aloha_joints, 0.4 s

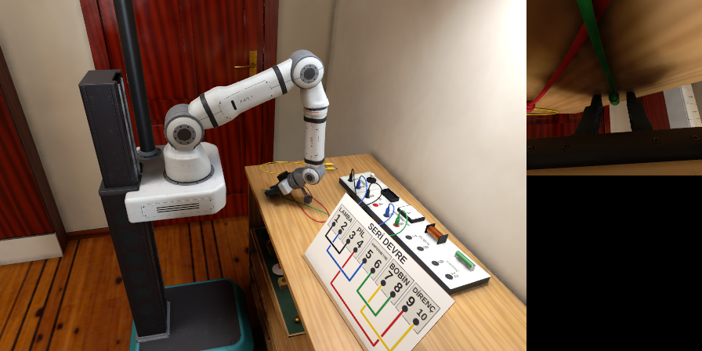R joints 0 61 115 40 53 3, 365 114 15, -57 52 -64, -68 -73 0, 32. Torso joints 574. Base. Camera 85 -1037 817, 18 83 -53, 98 -20 2
[0.005, 1.067, 2.006, 0.704, 0.933, 0.060, 0.29, 0.574, 0.000, 0.000, 0.000]

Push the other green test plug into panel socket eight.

[0.002, 1.068, 2.007, 0.702, 0.925, 0.067, 0.00, 0.573, 0.000, 0.000, 0.000]
